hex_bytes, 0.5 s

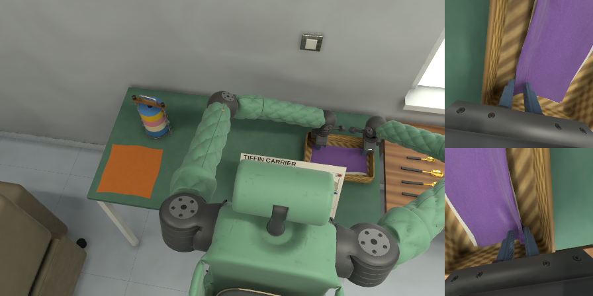R 586 1639 941, -1 100 0, 16 0 99, 20. L 380 1638 976, 0 100 -1, -16 -1 -99, 20. Base. Camera 1672, -4 86 51, 100 5 0

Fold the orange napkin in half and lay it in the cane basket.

7FE896731800800800D12807760734800800800D14800800800
